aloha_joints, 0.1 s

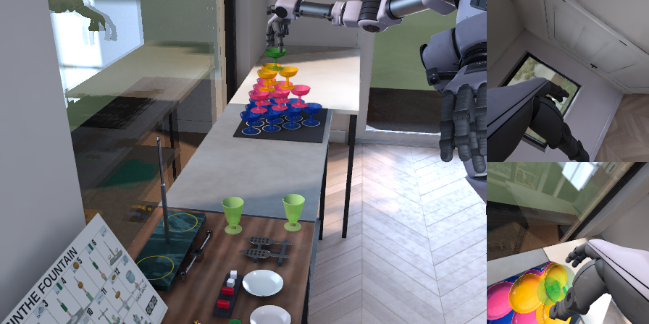R joints 23 65 51 29 -67 50, 363 -879 306, 0 0 -100, 18 -98 0, 84, tips 15 -3 124, 25 95 125, 5 96 125, -11 40 66, -27 38 59. L joints 20 19 138 -39 -109 8, 387 465 476, 10 57 -81, -68 -56 -48, 96, tips 15 12 123, 26 -105 124, 5 -106 125, -16 -106 122, -40 -102 103. Torso joints 740. Base. Camera 750 1012 762, -12 -89 -44, -99 14 -1
[0.342, 0.326, 2.410, -0.674, -1.897, 0.138, 1.00, 0.015, 0.012, 0.123, 0.026, -0.105, 0.124, 0.005, -0.106, 0.125, -0.016, -0.106, 0.122, -0.040, -0.102, 0.103, 0.397, 1.134, 0.885, 0.510, -1.174, 0.866, 0.87, 0.015, -0.003, 0.124, 0.025, 0.095, 0.125, 0.005, 0.096, 0.125, -0.011, 0.040, 0.066, -0.027, 0.038, 0.059, 0.740, 0.000, 0.000, 0.000]

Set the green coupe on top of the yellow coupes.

[0.342, 0.329, 2.411, -0.672, -1.899, 0.140, 1.00, 0.015, 0.012, 0.123, 0.026, -0.105, 0.124, 0.005, -0.106, 0.125, -0.016, -0.106, 0.122, -0.040, -0.102, 0.103, 0.321, 1.180, 1.021, 0.562, -1.249, 0.950, 0.94, 0.015, -0.007, 0.124, 0.025, 0.100, 0.125, 0.005, 0.101, 0.125, -0.011, 0.040, 0.066, -0.027, 0.038, 0.059, 0.740, 0.000, 0.000, 0.000]
